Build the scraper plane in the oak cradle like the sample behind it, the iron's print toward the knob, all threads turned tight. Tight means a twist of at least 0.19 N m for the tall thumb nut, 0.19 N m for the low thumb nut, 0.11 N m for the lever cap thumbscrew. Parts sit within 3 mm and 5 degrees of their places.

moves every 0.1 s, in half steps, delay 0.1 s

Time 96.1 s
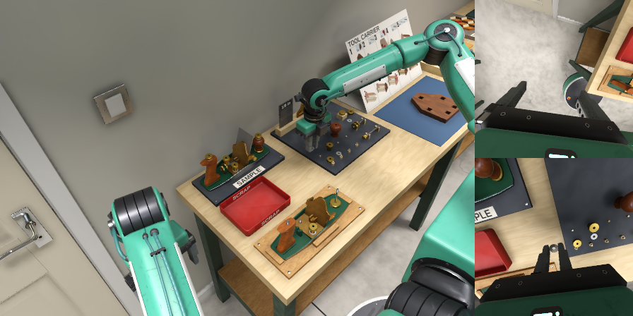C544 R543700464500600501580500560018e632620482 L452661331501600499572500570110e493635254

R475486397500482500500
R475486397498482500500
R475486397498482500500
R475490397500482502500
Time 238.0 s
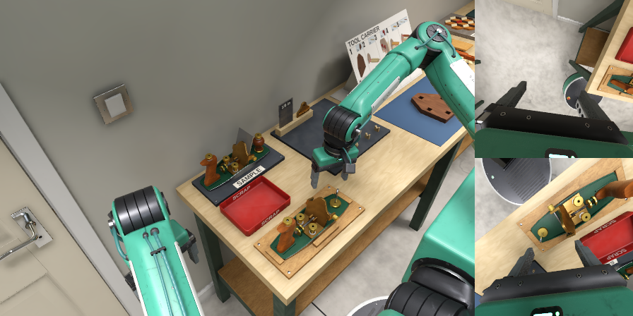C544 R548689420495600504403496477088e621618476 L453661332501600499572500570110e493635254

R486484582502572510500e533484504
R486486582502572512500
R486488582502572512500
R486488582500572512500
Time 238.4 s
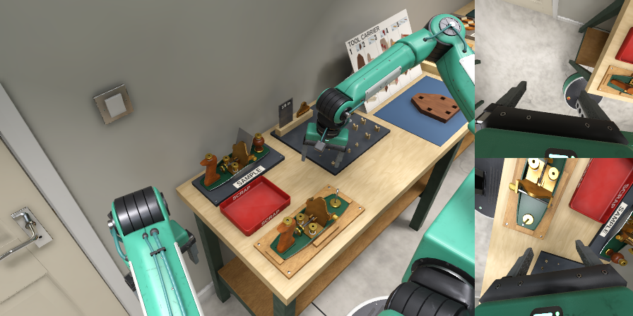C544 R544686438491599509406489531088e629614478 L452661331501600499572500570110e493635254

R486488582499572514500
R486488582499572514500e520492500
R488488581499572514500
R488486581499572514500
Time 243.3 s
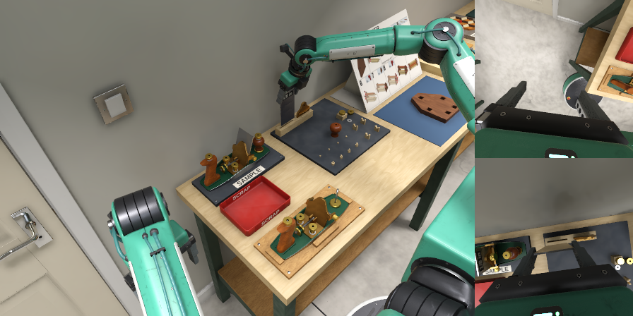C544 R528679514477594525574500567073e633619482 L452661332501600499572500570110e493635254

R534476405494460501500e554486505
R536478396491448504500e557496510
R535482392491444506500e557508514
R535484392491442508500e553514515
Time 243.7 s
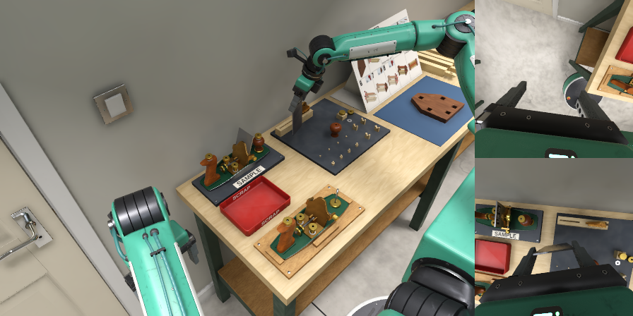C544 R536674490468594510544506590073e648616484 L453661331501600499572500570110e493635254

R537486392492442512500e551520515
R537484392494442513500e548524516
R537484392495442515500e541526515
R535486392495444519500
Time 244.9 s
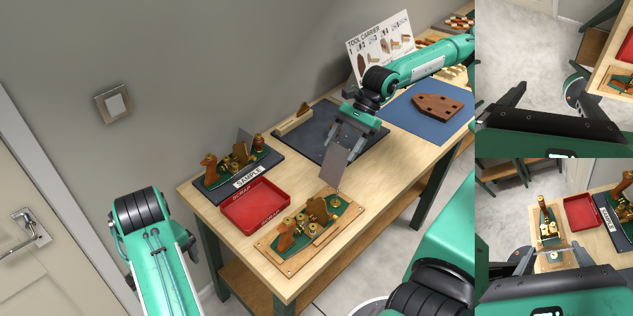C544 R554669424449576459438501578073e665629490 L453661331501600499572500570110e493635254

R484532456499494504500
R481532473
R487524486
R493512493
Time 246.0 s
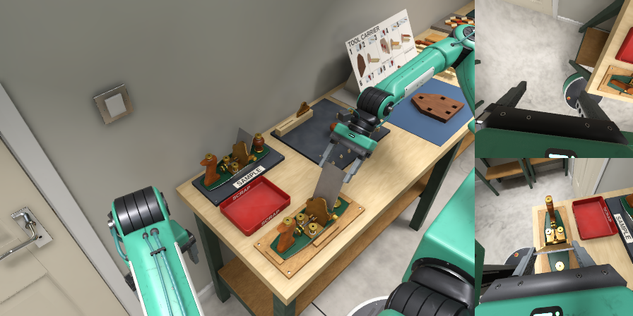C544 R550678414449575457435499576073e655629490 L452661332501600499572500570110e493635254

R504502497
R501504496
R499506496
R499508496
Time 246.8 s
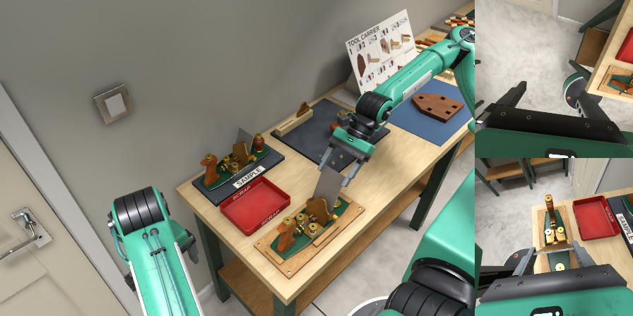C544 R549681413449574457435499576073e654630491 L452661332501600499572500570110e493635254

hold
R504500499
R507510503500502502500
R509522503
R502530498
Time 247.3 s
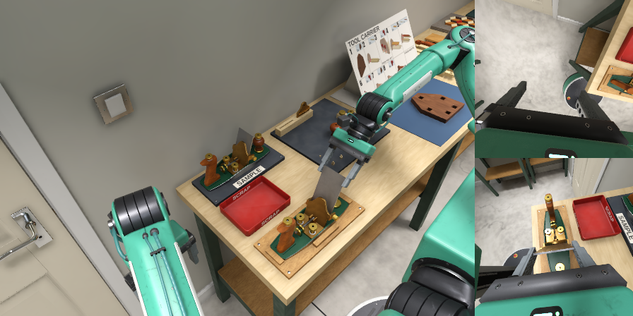C544 R549682414448574457435499576073e654630491 L452661331501600499572500570110e493635254

R492534491e471502497
R488532488e462496493
R488526488500500498500e467500496
R495520493497500505500
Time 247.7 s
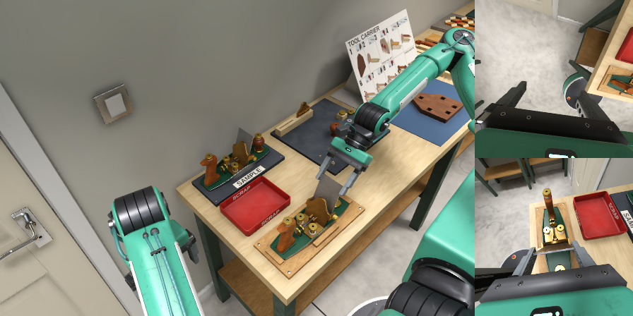C544 R547689412448574457435499576073e650631491 L452661332501600499572500570110e493635254

R504516499492500510500
R509514504490500512500
R509512504490500512500
R507508503494500509500
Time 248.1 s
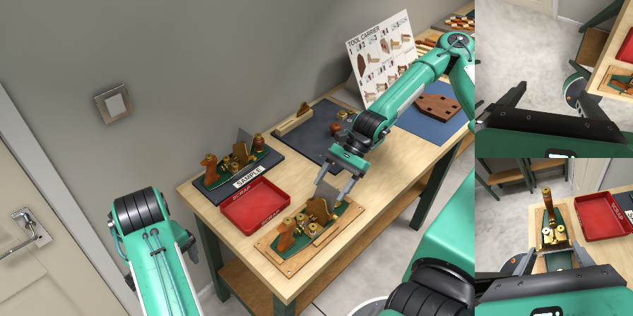C544 R547693411444569453435499576073e650635492 L453661332501600499572500570110e493635254

R504504499497500505500
R502500500498500502500
hold
hold
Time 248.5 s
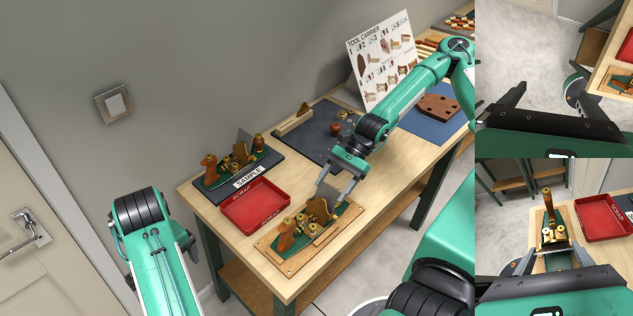C544 R547695412441564451435499576073e653639494 L452661331501600499572500570110e493635254

R502500500500500500512
hold
hold
hold
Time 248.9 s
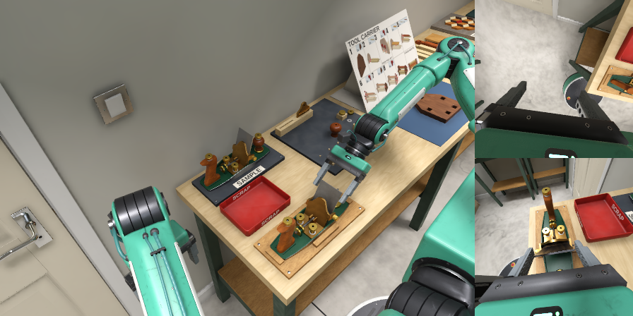C544 R547695412441564451435499576085e653639494 L452661331501600499572500570110e493635254

R509494503
R516484509
R526472520
R536462530
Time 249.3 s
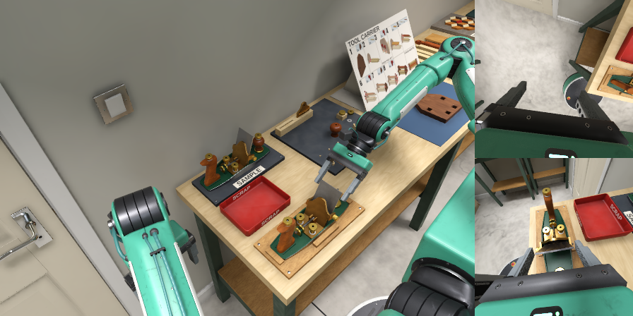C544 R550692414441564451435499576085e658639494 L452661331501600499572500570110e493635254

R537460548499504496500
R530466574498510490500
R519476596498520480460e554498494
R509488608497532470460e535482492
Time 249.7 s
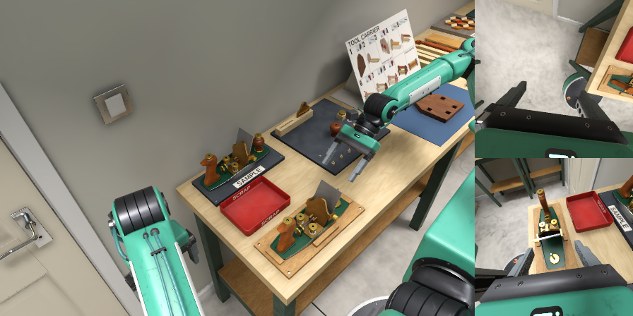C544 R555686427442567454440503580085e669642494 L453661331501600500572500570110e493635254

R502496613498542466460e517474491
R498500616498546466480e504470491
R495502617500548465500
R493506617500550467500
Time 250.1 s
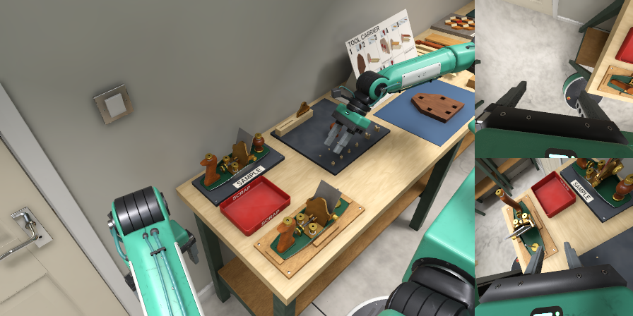C544 R555685452449580469469517594042e675637492 L452661332501600499572500570110e493635254

R493506617503552471500
R493506619503554473500
R493506619506556475500e464468492
R493506619508556478500e457464489
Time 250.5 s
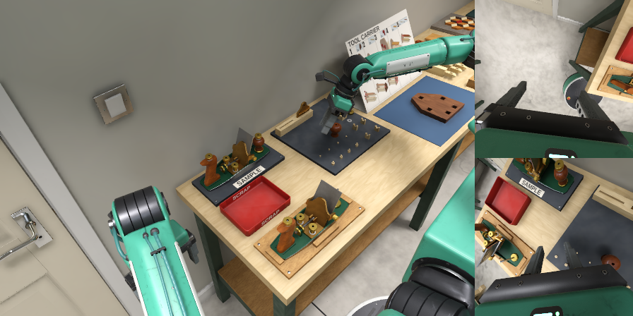C544 R553686477459590488511518598042e670631491 L453661332501600499572500570110e493635254

R491504618509556480500e454468490
R493506617509556484500e448474491
R493508619512556486500e444482494
R493508617514554487500e440490494
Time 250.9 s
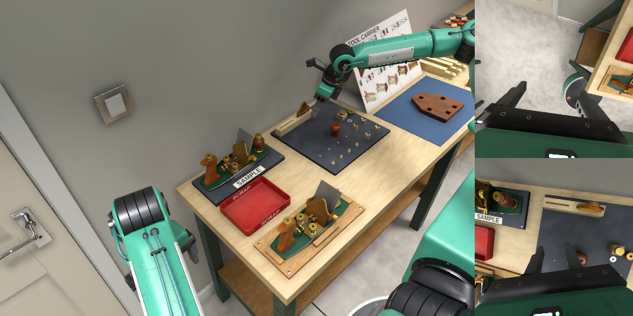C544 R551688503471595508552509585042e662625489 L452661332501600499572500570110e493635254

R493512607513544492500e442498496
R494514592509530496500
R494518570508518499500
R496524545506508499500
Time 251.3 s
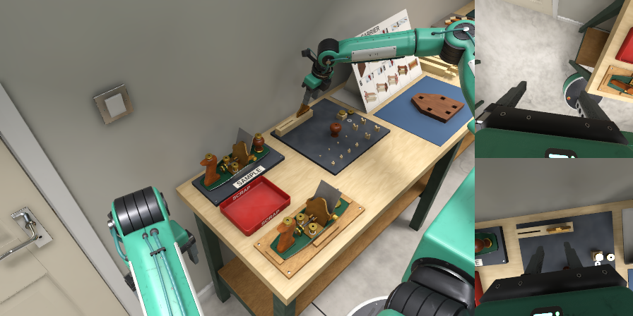C544 R550690524480596521574501567042e652624488 L452661332501600499572500570110e493635254

R498526525
R502520510
R502512502
R502504498500502500500
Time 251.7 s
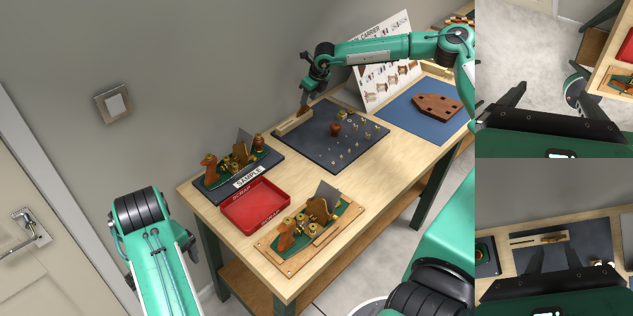C544 R549695529481596523575499566042e648627489 L452661332501600499572500570110e493635254

hold
R502498500
hold
R500504502
R498512502
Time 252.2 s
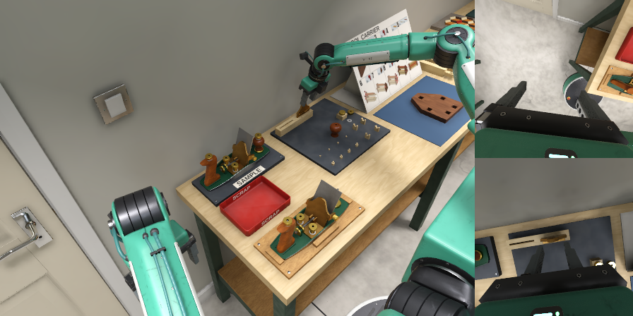C544 R549696529482596523576499565042e648628489 L452661332501600499572500570110e493635254

R497520505500498502500
R495524507
R497524507
R498518502
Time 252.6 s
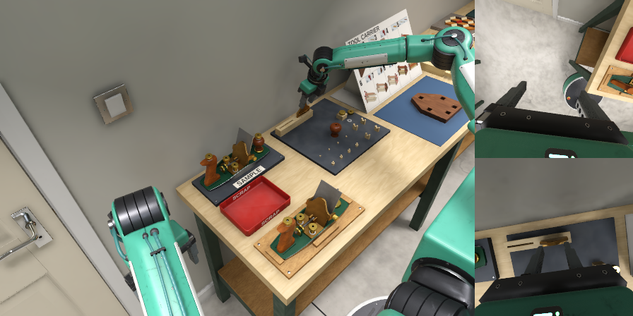C544 R548700530481595523575499566042e647630490 L452661332501600499572500570110e493635254

R500508502
hold
hold
R504500499500500500460
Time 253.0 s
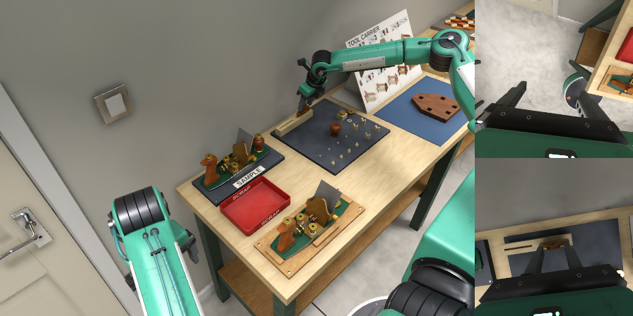C544 R547703531481595523575499566042e646631490 L452661332501600499572500570110e493635254

R502500500500500500460
R502498500500500500468
hold
hold
hold
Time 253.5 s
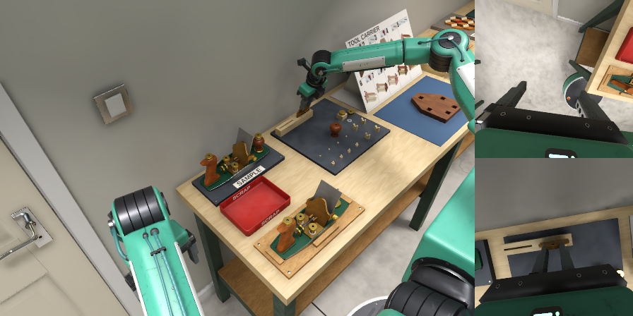C544 R547703531481596523575499566023e646631490 L452661332501600499572500570110e493635254

R504486499
R504470499
R502448498
R503436495e498472488
R506438487
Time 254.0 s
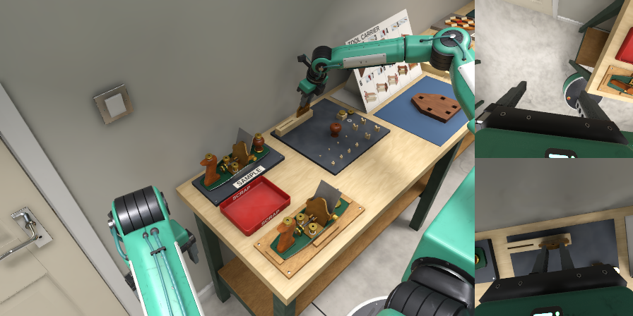C544 R547697531481596523575499566023e646629490 L452661332501600499572500570110e493635254

R509448470500496500500
R512464441498486500500
R515478416496478501500
R517484401494466501500
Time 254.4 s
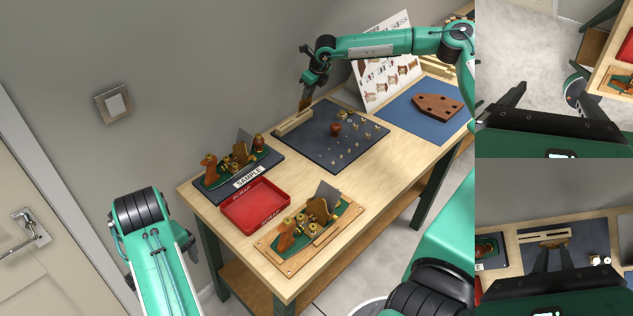C544 R548687524480596521572499569023e650623488 L452661332501600499572500570110e493636254

R517486393492456503500
R517488391492452503500
R517490391493452505500e533504502
R517490391493452507500e531506503
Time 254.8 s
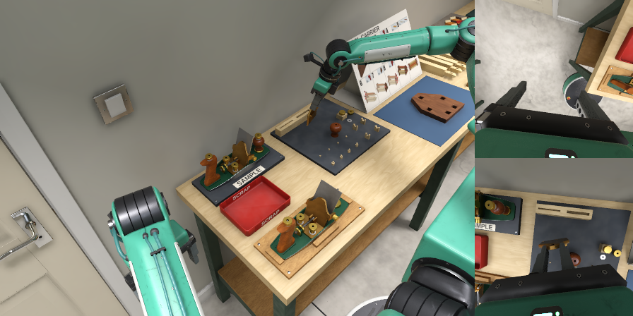C544 R552684499473596509545504589023e662623488 L453661332501600499572500570110e493635254

R517488391496450509500e529508503
R517486389496450511500e525512504
R517486391496452511500e521514504
R517488391496452513500e517514505
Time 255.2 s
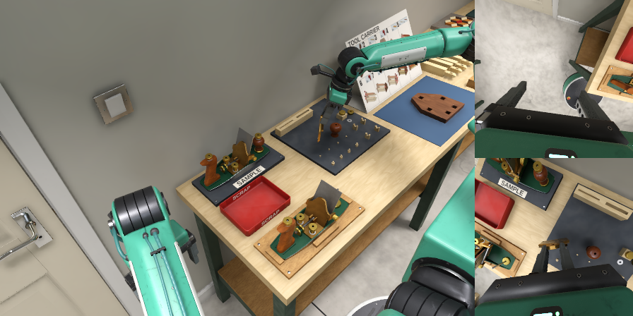C544 R555682475466594495509509599023e668625488 L453661332501600499572500570110e493635254

R517488391497452515500e515514505
R519488391497452517500e511514504
R519488391499452518500e507514505
R517486391500454520500e503512506
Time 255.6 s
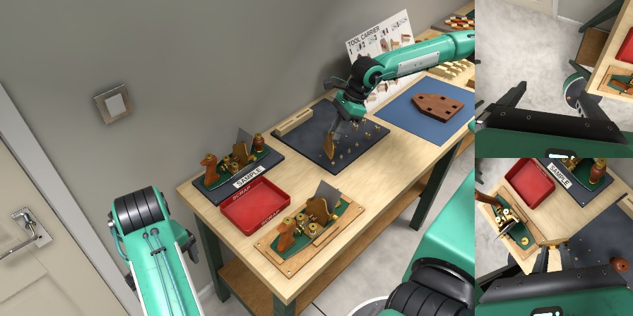C544 R559680455462591482477510597023e670626489 L452661332501600499572500570110e493635254

R515490392500456520500e493512505
R509502401500460520500e483512507
R499516413499466518500e469512508
R486534431499476514500e455514508
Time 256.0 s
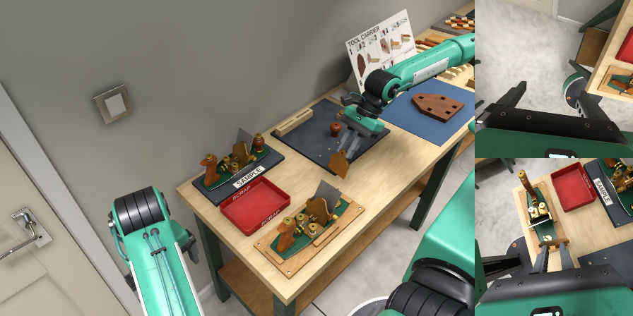C544 R561679429456584468444503583023e667629490 L453661331501600499572500570110e493635254

R475548450500484510500e446516508
R476548468499490506500e450514505
R482538479
R490522488
